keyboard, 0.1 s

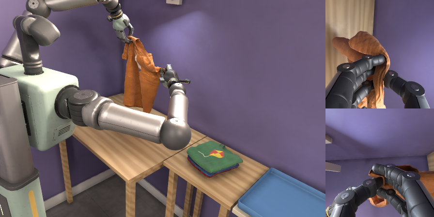R 41 376 1250, -21 -11 97, -3 99 10, 0, tips 0 -2 141, 23 -2 142, 0 13 148, -23 -2 143. L -166 251 1382, 34 83 45, 58 -56 59, 0, tips 0 5 143, 23 -2 144, 0 -12 148, -23 -2 144. Base. Camera 788, 3 43 90, 100 -6 0

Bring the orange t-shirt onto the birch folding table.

R> d1 r1 s6 k1 e1 L> a1 k1 q1 l1
